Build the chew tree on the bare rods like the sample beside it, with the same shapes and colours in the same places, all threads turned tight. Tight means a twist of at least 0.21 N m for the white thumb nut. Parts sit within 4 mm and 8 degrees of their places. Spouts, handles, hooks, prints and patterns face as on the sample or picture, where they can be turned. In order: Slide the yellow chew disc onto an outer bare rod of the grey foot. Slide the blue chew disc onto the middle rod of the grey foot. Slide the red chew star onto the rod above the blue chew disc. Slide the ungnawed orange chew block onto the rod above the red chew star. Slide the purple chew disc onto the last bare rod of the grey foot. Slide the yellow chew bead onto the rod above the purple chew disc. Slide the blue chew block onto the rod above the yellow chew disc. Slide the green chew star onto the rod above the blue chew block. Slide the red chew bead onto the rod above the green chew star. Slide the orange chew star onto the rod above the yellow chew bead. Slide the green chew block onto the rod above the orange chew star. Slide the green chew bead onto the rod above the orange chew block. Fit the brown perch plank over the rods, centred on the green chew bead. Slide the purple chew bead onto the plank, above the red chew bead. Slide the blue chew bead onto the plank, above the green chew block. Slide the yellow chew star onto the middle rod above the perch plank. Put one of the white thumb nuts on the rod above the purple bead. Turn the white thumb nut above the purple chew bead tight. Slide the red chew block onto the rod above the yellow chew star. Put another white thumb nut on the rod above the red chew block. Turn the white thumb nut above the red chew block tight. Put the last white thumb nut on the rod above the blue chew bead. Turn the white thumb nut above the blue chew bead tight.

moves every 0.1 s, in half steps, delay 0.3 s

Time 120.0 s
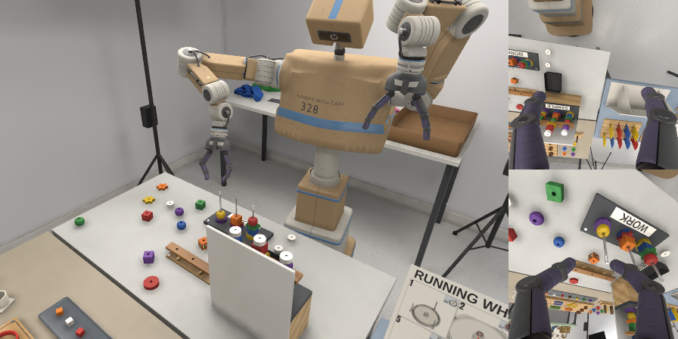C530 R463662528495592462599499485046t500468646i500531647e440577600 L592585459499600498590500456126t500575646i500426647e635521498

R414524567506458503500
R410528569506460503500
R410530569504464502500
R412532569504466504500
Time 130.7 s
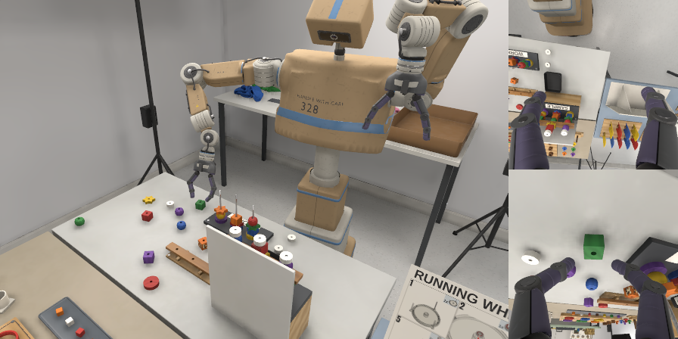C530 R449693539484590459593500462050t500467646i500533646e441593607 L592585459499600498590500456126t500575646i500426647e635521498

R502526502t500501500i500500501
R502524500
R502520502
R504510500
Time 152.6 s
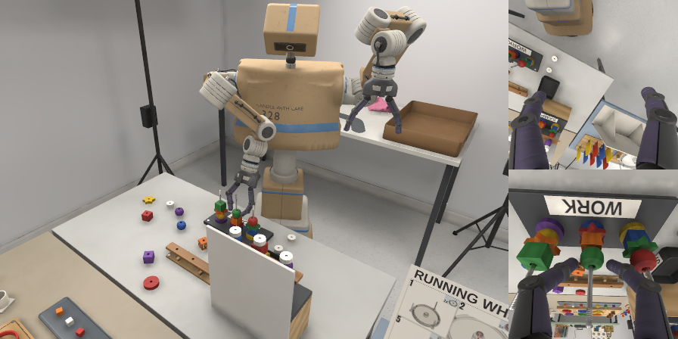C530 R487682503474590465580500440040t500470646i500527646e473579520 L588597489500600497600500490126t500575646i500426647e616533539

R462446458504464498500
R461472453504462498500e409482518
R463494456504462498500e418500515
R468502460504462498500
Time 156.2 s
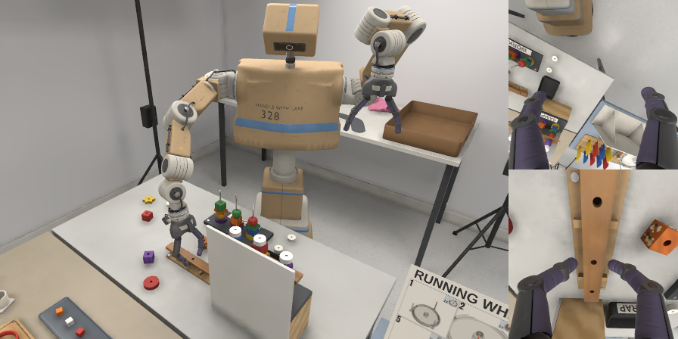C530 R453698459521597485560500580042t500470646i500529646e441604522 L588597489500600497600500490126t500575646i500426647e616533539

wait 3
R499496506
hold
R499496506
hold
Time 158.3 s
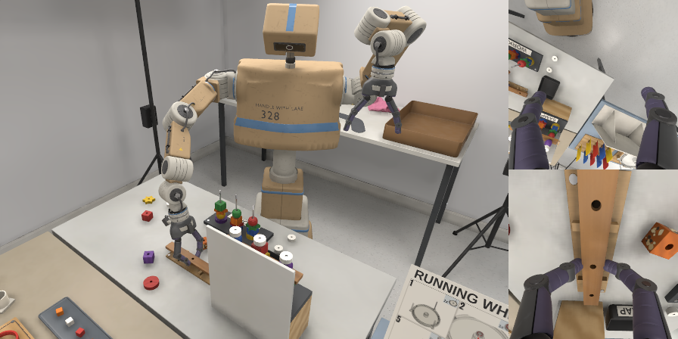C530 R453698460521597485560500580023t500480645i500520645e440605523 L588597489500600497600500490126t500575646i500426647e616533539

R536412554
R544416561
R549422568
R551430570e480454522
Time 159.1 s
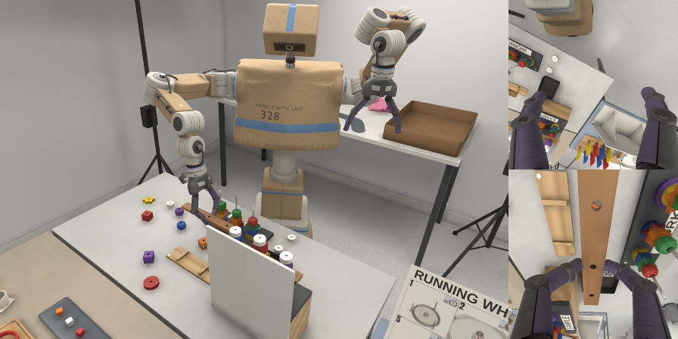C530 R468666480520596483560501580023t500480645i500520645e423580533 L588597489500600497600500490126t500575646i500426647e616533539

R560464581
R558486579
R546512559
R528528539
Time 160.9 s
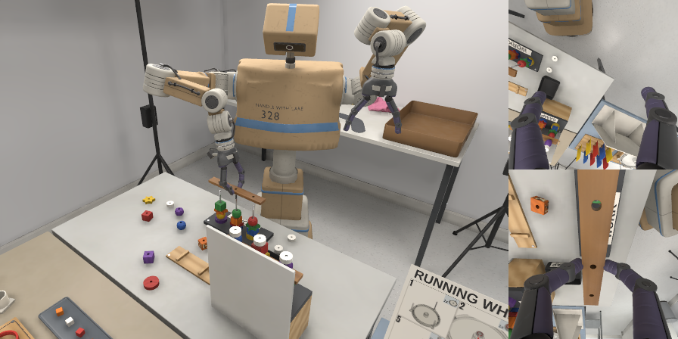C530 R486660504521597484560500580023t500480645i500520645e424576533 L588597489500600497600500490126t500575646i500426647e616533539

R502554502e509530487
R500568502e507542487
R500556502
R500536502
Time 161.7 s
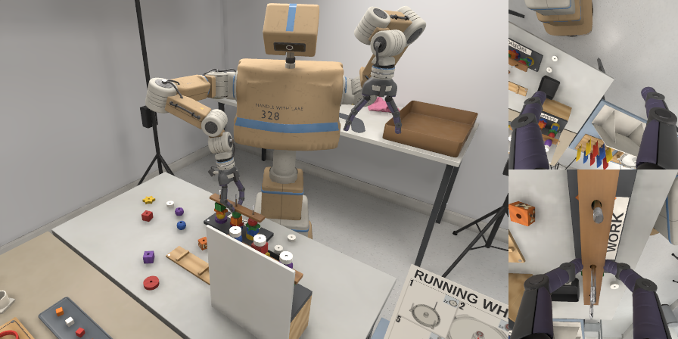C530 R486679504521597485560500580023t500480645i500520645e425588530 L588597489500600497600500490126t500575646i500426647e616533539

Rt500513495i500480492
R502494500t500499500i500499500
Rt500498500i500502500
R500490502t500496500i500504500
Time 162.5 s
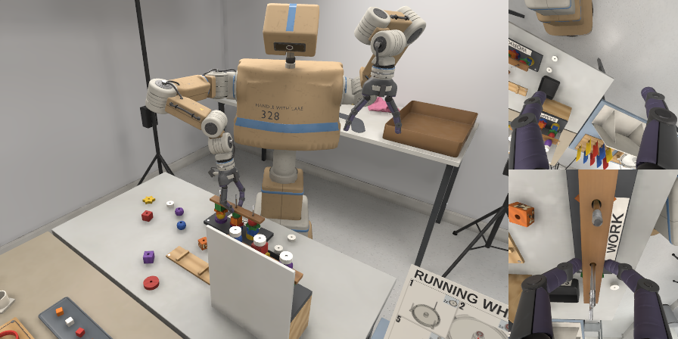C530 R486678504521597484560500580034t500474645i500524646e425587530 L588597489500600497600500490126t500575646i500426647e616533539

R452450539504514502500
R430458555506520505500
R419474558505528507500
R422488552507534507500e454488549
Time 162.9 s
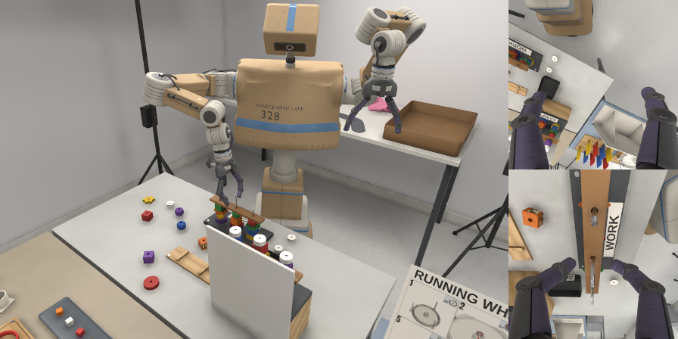C530 R483670507520597484562500578047t500468646i500531647e423582532 L588597489500600497600500490126t500575646i500426647e616533539

R427504540509536507500e463498540
R432512533511538507500e474502531
R437522523511538507500e477512524
R442524520511538507500
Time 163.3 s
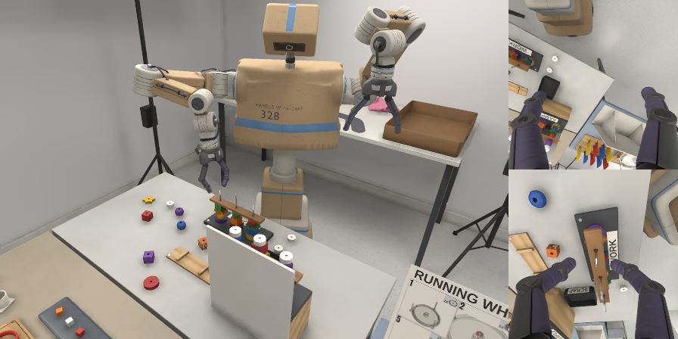C530 R465666518512598485579500562047t500468646i500531647e410578546 L588597490500600497600500490126t500575646i500426647e616533539

R442530518511536507500
R440534516510536505500
R436540515510536505500
R428548516510536503500
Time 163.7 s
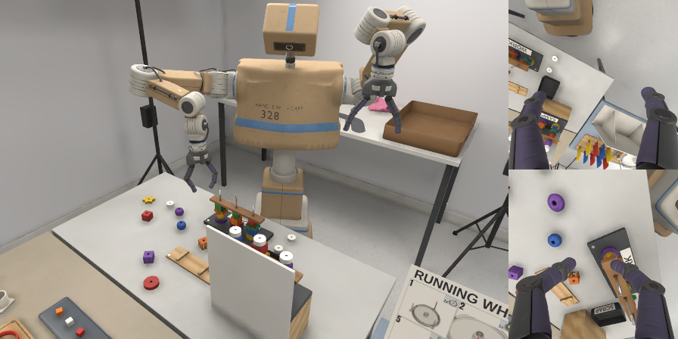C530 R453671522505599490591499541047t500468646i500531647e406580550 L588597489500600497600500490126t500575646i500426647e616533539

R426558516510532503500
R428566514508526503500
R447562510504518502500
R469550507502510502500
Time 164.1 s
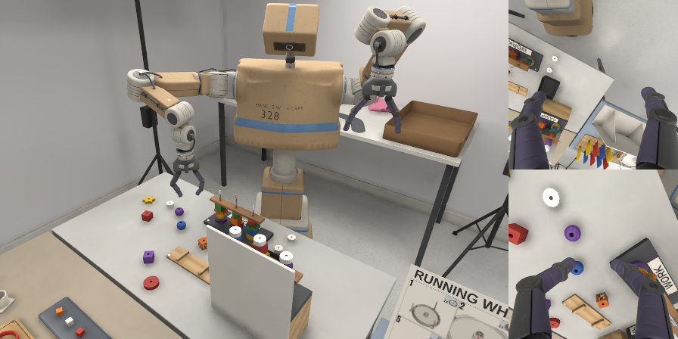C530 R437682526501600498599499515047t500468646i500531647e400588558 L588597489500600497600500490126t500575646i500426647e616533539

R489528505
hold
hold
hold
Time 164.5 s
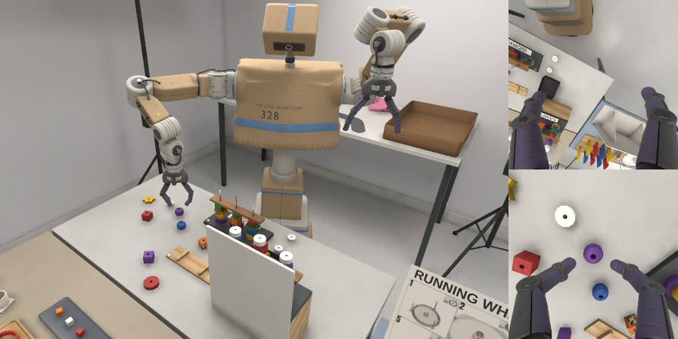C530 R429693527500600500600500506047t500468646i500531647e399593560 L587597489500600497600500490126t500575646i500426647e616533539

hold
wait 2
R504496500
hold
hold
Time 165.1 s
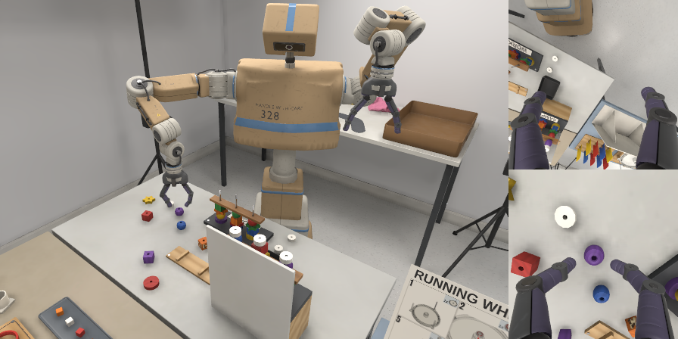C530 R429693527500600500600500506047t500468646i500531647e399594560 L587597489500600497600500490126t500575646i500426647e616533539

hold
R504510502
R502522502
R502528502
R502526502
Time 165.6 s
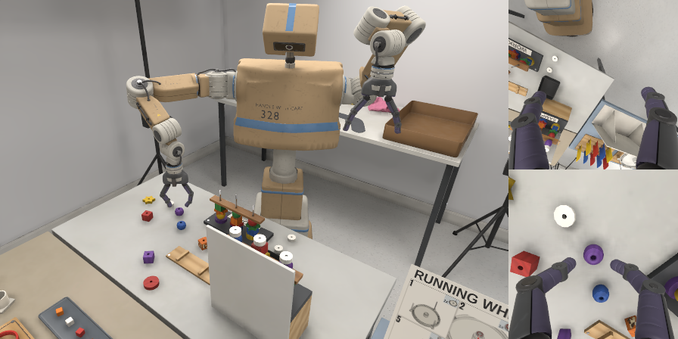C530 R430693527500600500600500506047t500468646i500531647e399594559 L588597489500600497600500490126t500575646i500426647e616533539

R502524502
R502518502
R502510502
hold
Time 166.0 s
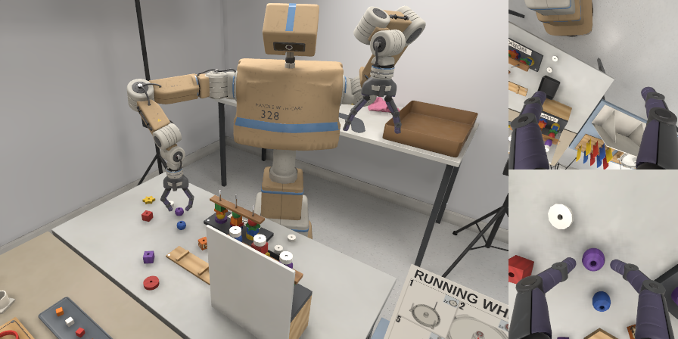C530 R430699527500600500600500506047t500468646i500531647e400597558 L587597489500600497600500490126t500575646i500426647e616533539

hold
hold
Rt500511500i500489500
Rt500503499i500495499
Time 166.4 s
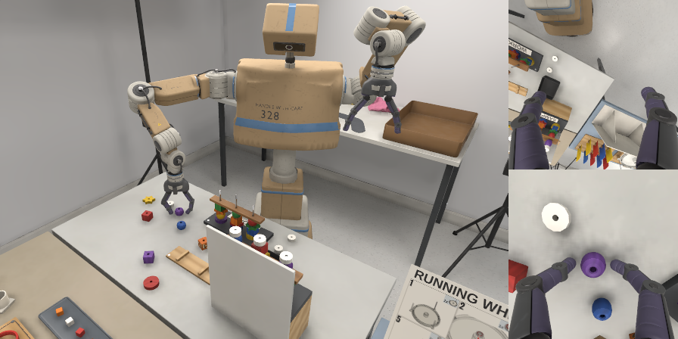C530 R430702527500600500600500506047t500468646i500531647e400598557 L588597489500600497600500490126t500575646i500426647e616533539

Rt500504500i500496500
Rt500505500i500495500
Rt500505499i500495499
Rt500504500i500496500
Rt500502499i500496499
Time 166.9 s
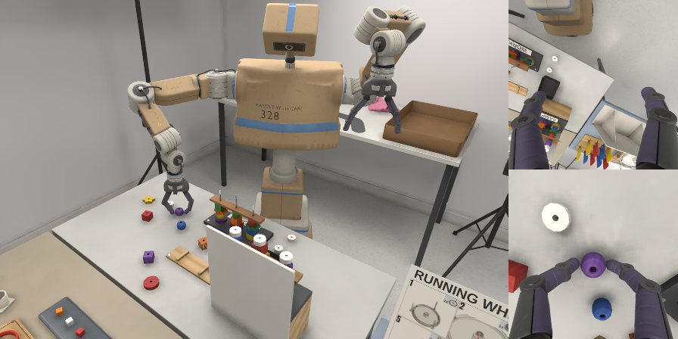C530 R430702527500600500600500506035t500474646i500525646e400598557 L588597489500600497600500490126t500575646i500426647e616533539

Rt500506498i500490497
Rt500510497i500485495
hold
R504482500t500510497
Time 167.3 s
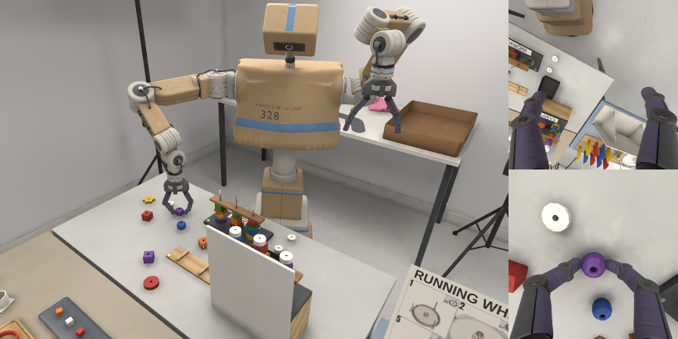C530 R430702527500600500600500506030t500477646i500523646e400598557 L588597489500600497600500490126t500575646i500426647e616533539

R506454501500502500500
R515426496500504500500
R529410489500506500500
R549408479500510500500
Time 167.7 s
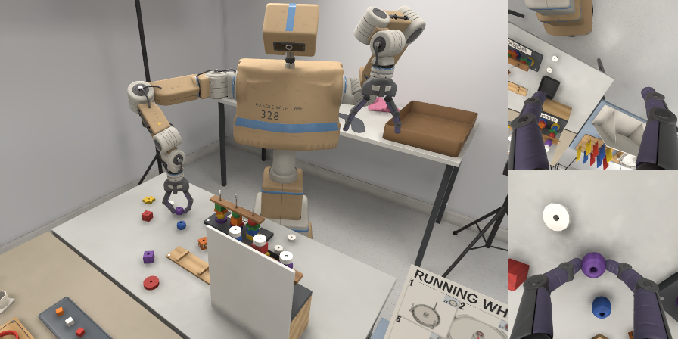C530 R430700527500600500600500506028t500478646i500522646e400598558 L587597489500600497600500490126t500575646i500426647e616533539

R566416469500516500500
R579428462502520500500e550450431
R585438461502524500500e562444426
R589442459500528500500e568448431
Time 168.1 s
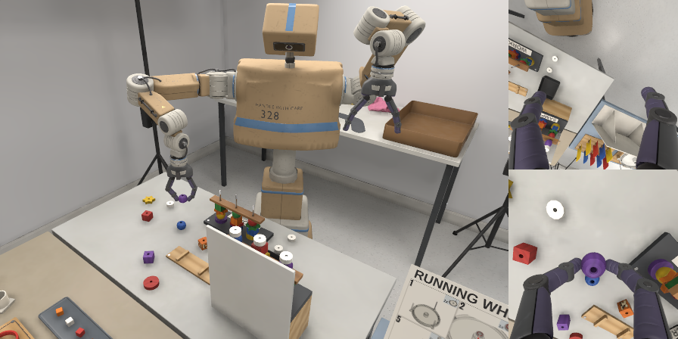C530 R438681523500600499600500498028t500478646i500522646e402589554 L588597489500600497600500490126t500575646i500426647e616533539

R589446461500532500500e571448439
R591446462500536498500e578450444
R593446460500538498500e580458450
R595450458500536498500e583466455
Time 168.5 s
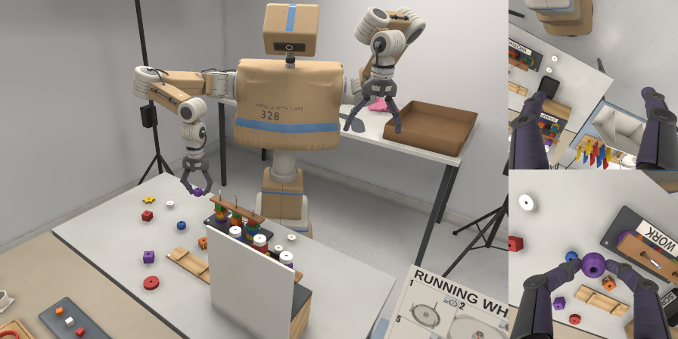C530 R456669514499600500598500480028t500478646i500522646e415578540 L588597489500600497600500490126t500575646i500426647e616533539

R593458460500532500500e591466460
R595464458500528500500e594468464
R597472458500524500500e596482466
R597484458498520498500e596498470
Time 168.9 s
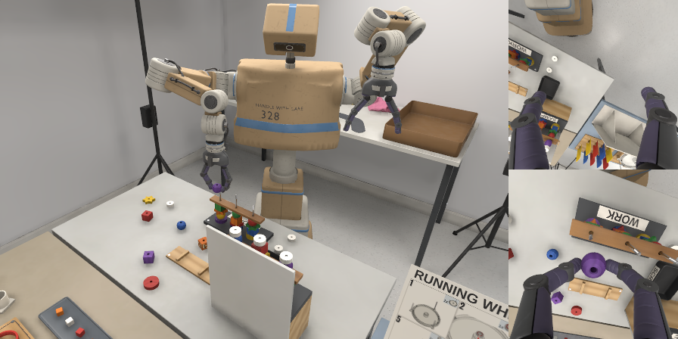C530 R472660506500600500591500458028t500478646i500522646e427571533 L588597489500600497600500490126t500575646i500426647e616533539

R597496458498516498500
R580514464498510500500
R555530478498506500500
R525532491
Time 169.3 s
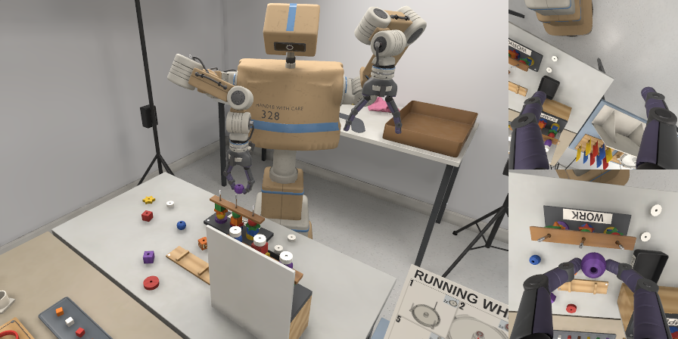C530 R494656496500600500582500443028t500478646i500522646e452567524 L588597489500600497600500490126t500575646i500426647e616533539

R506516499498502498500
R498502502
hold
hold
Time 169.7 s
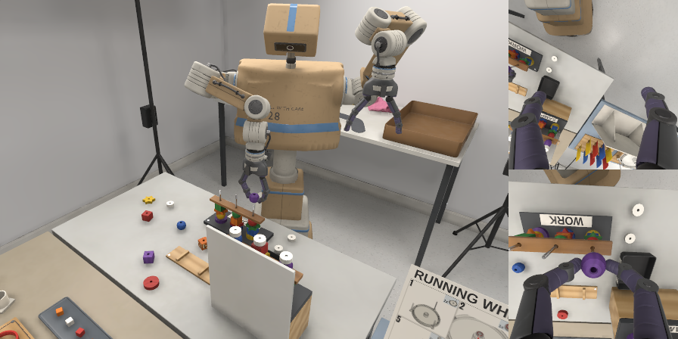C530 R502662492500600500580500440028t500478646i500522646e461572522 L588597489500600497600500490126t500575646i500426647e616533539

hold
hold
R496498504
hold
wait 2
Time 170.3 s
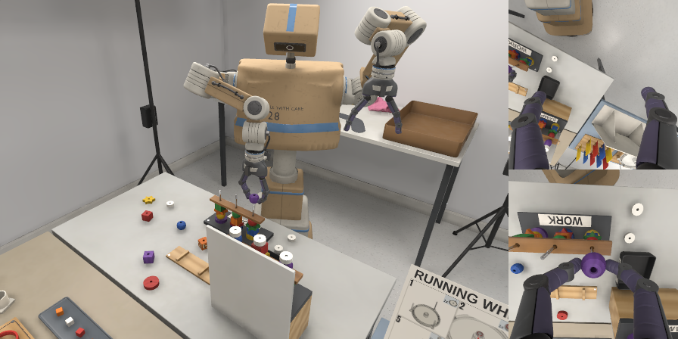C530 R502662492500600500580500440028t500478646i500522646e460572522 L588597489500600497600500490126t500575646i500426647e616533539

R498510502
R498524502
R498530502
R498532502
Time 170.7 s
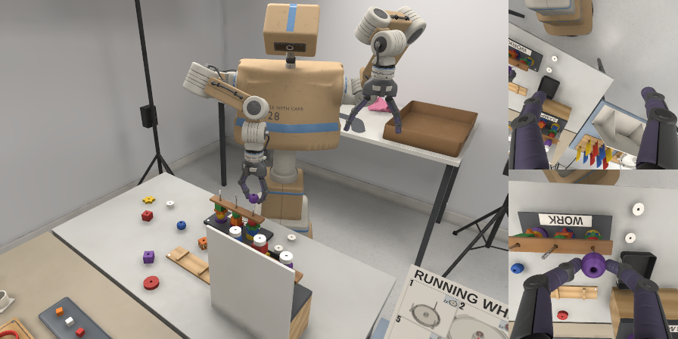C530 R502663492500600500580500440028t500478646i500522646e460572521 L588597489500600497600500490126t500575646i500426647e616533539

R498540504
R498546504
R500536502
R498524502
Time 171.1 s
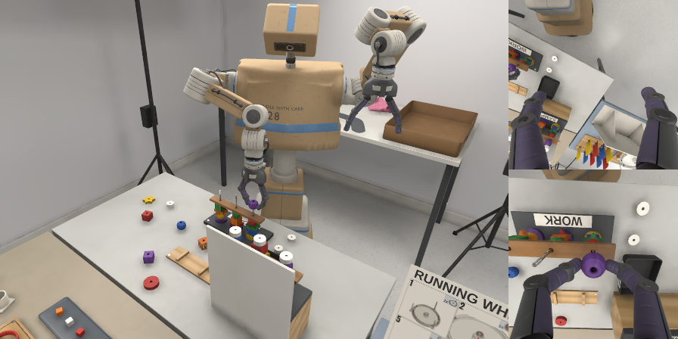C530 R501669492500600500580500440028t500478646i500522646e460576520 L588597489500600497600500490126t500575646i500426647e616533539

R498510502
R498502504
hold
hold
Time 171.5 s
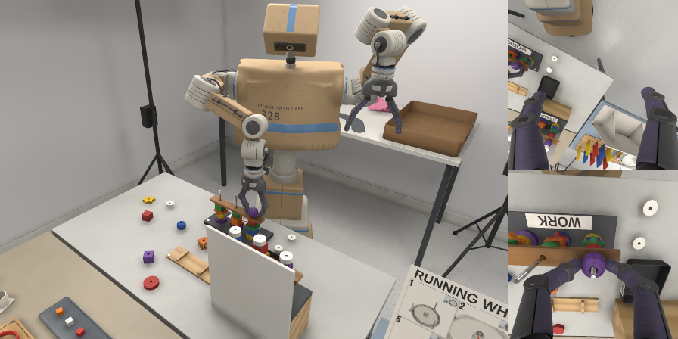C530 R501676492500600500580500440028t500478646i500522646e461581519 L588597489500600497600500490126t500575646i500426647e616533539

hold
hold
hold
hold
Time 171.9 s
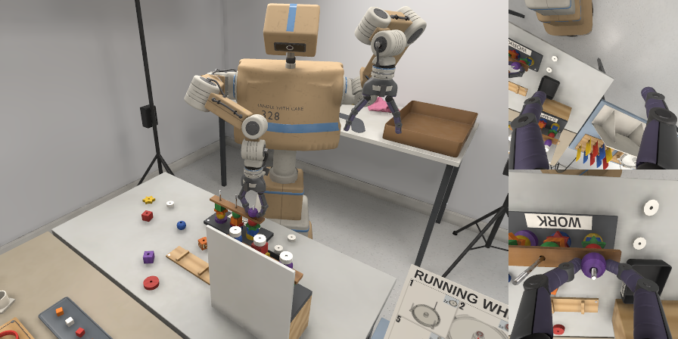C530 R501676492500600500580500440028t500478646i500522646e460582519 L588597489500600497600500490126t500575646i500426647e616533539

Rt500506499i500491498
R500496502t500501500i500498500
R500494502t500498500i500502500
R500492502t500496500i500504500
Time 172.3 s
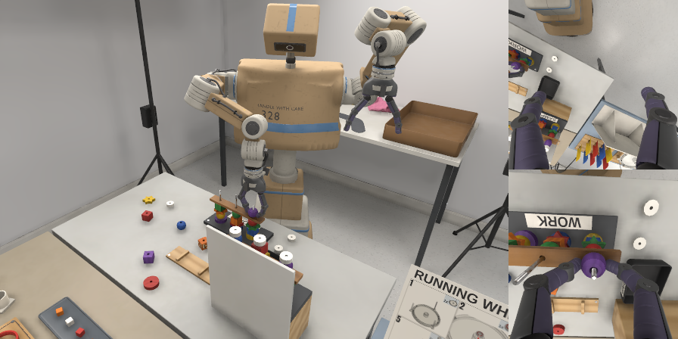C530 R501676492500600500580500440028t500478646i500522646e460582519 L588597489500600497600500490126t500575646i500426647e616533539

R498484504t500492500i500508500
R498470504t500492500
R492450503t500495500e497466508
R482436502e487454513
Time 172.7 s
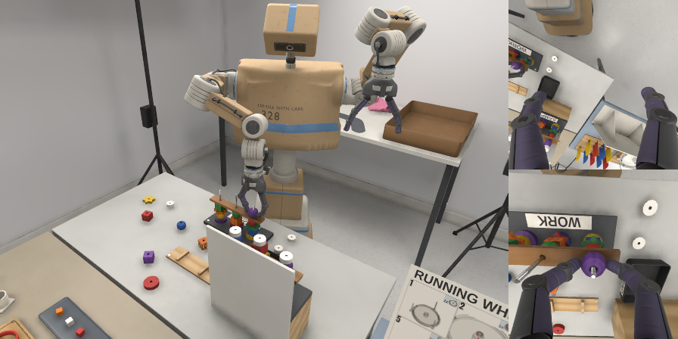C530 R501675492500600500580500440037t500473646i500527647e460581519 L588597489500600497600500490126t500575646i500426647e616533539

R449440505
R415456507
R392484512
R385510518
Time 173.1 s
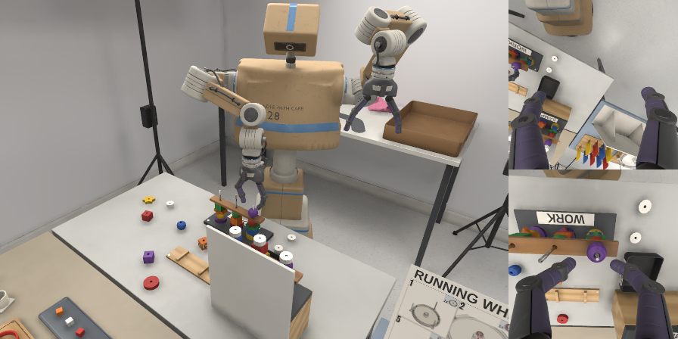C530 R499665492500600499580500440047t500468646i500531647e458575521 L588597489500600497600500490126t500575646i500426647e616533539

R387530524
R393540527e420518530
R398546529
R400550531
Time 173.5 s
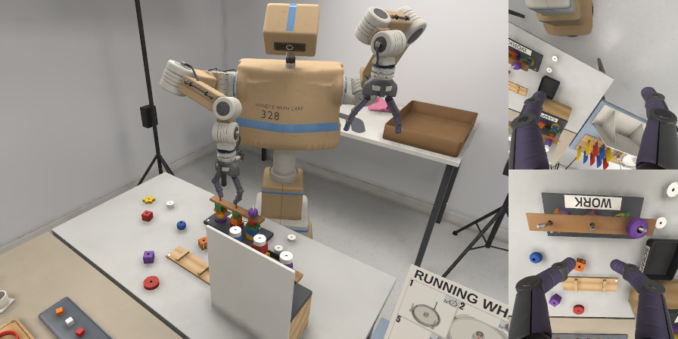C530 R477664495501600499580499440047t500468646i500531647e441572526 L588597489500600497600500490126t500575646i500426647e616533539

R400554531
R404558528
R409564526e444552536
R419566523e456560531
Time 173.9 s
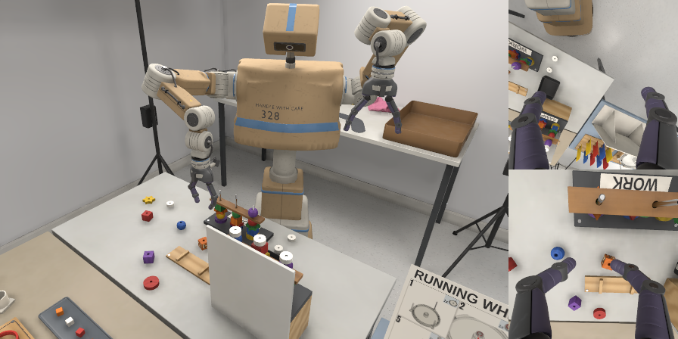C530 R454675501501600500580499440047t500468646i500531647e420578535 L588597489500600497600500490126t500575646i500426647e616533539

R438562517500500502500e465558524
R462552512
R485530506
hold
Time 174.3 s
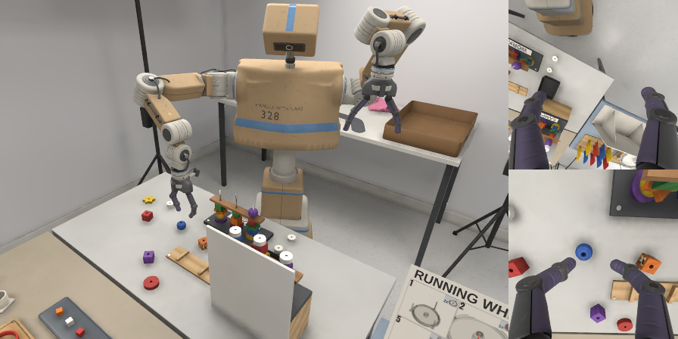C530 R437689506501600500580500440047t500468646i500531647e410589542 L588597489500600497600500490126t500575646i500426647e616534539

hold
hold
hold
hold
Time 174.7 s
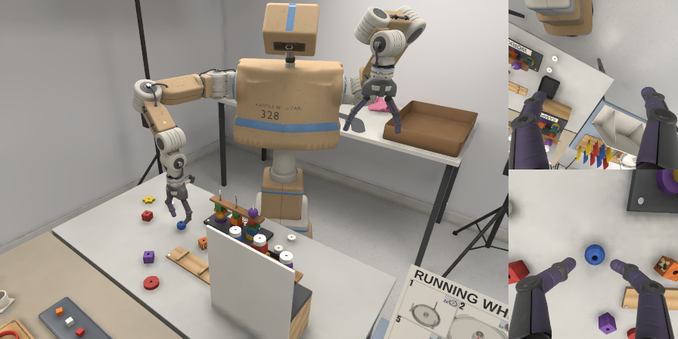C530 R435693506500600500580500440047t500468646i500531647e410592543 L588597489500600497600500490126t500575646i500426647e616533539

R504496500
R506496499
hold
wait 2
R502508504
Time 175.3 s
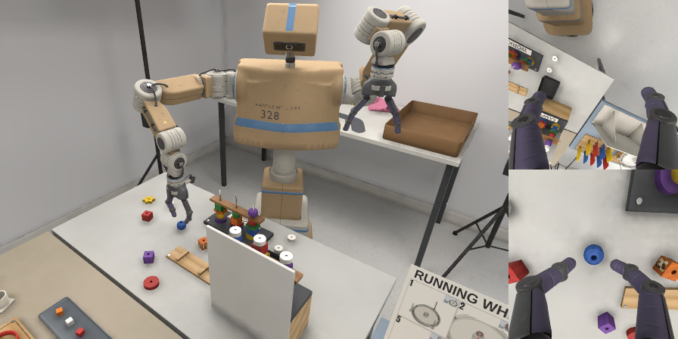C530 R435693506500600500580500440047t500468646i500531647e410592543 L588597489500600497600500490126t500575646i500426647e616533539

R502522504
R502528502
R500526502
R500524502
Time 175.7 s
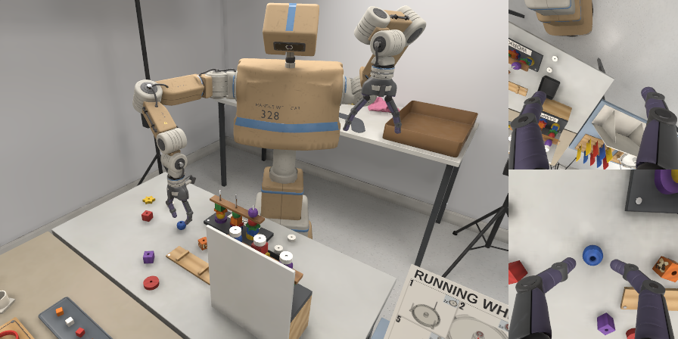C530 R436695506500600500580500440047t500468646i500531647e410594542 L588597489500600497600500490126t500575646i500426647e616533539

R502520502
hold
R502500502
hold
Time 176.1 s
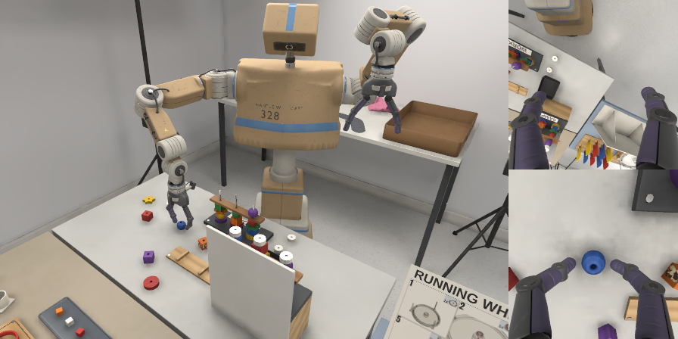C530 R435701506500600500580500440047t500468646i500531647e411597541 L588597489500600497600500490126t500575646i500426647e616533539

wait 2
Rt500506500i500494500
Rt500501500i500498500
Rt500505499i500492499
Rt500505500i500495500
Rt500505500
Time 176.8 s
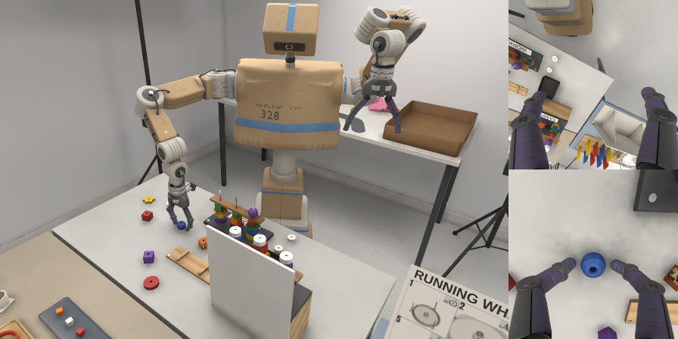C530 R435702506500600500580500440045t500469646i500530647e411597541 L588597489500600497600500490126t500575646i500426647e616533539

Rt500504500i500496500
Rt500501500i500499500
Rt500504499i500493498
Rt500508497i500488496
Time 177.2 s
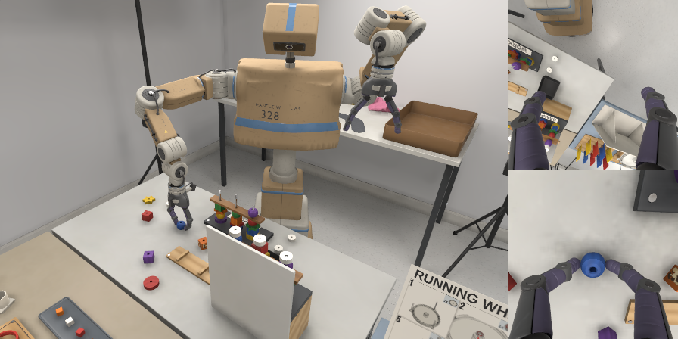C530 R435702506500600500580500440033t500475646i500524646e411597541 L588597489500600497600500490126t500575646i500426647e616533539

Rt500509497i500485495
R502492502t500509497i500487496
R504470502i500486496
R506442503
R514416503t500509498
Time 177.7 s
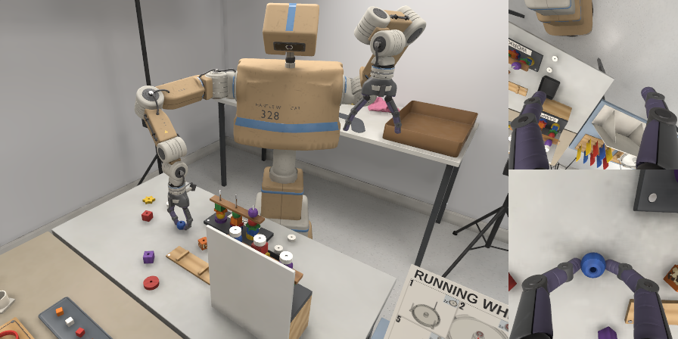C530 R435701506500600500580500440029t500477645i500522646e411597541 L588597489500600497600500490126t500575646i500426647e616533539

R521402506
R533396510
R545402513
R561410517e526442487
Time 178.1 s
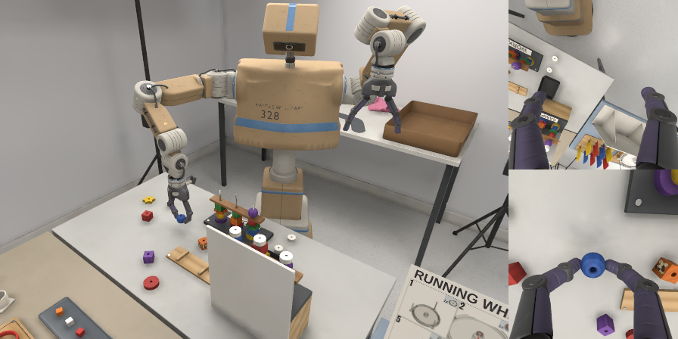C530 R436692506500600499580500440029t500477645i500522646e410592543 L588597489500600497600500490126t500575646i500426647e616533539

R572414520e536434482
R578424521e545432479
R582430523e551434479
R590448524e555450472
